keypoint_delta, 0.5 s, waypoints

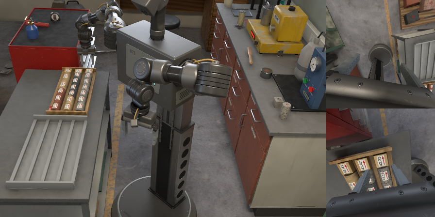R -436 1193 2020, 1 100 0, 100 -1 3, 58. L -41 886 978, 0 100 0, -92 0 40, 110. Base. Camera 2128, 3 61 79, 100 -5 0

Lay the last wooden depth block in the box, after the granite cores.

R442468438500500500500500500 L500500500 B500500500
